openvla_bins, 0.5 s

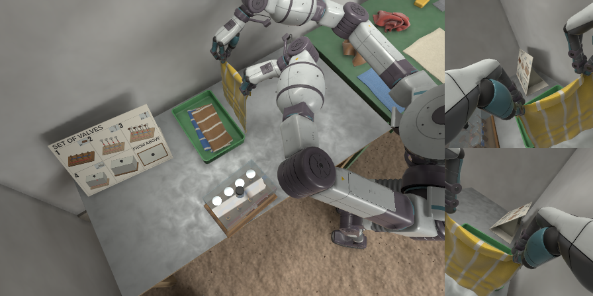R 1 -374 1217, -16 55 82, -82 39 -42, 0, tips 20 47 154, 30 59 154, 6 61 154. L 97 -235 1145, -29 34 89, 90 -23 38, 0, tips 20 -47 154, 28 -65 156, 5 -61 154. Base. Camera 1268, -6 -42 -91

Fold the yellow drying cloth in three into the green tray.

128 128 128 128 128 128 0 128 128 128 128 128 128 128 128 128 128 128 128 128 128 128 1 128 128 128 128 128 128 128 128 128 128 128 128
